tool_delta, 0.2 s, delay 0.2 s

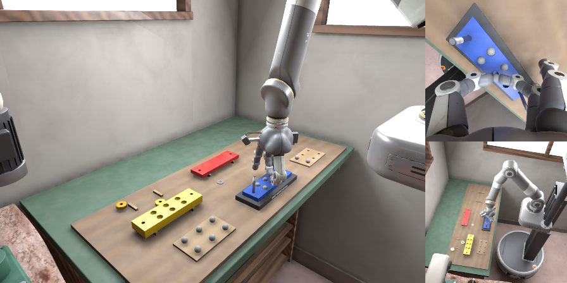R 184 463 768, 1 100 0, -9 0 100, 8, tips 0 -17 157, 30 96 176, 0 14 159, -30 95 176. Base. Camera 516, 0 40 92, 100 0 0

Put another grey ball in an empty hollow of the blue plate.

R500500507500501500504t500498500i500500501m500502500r500500500 B500500500
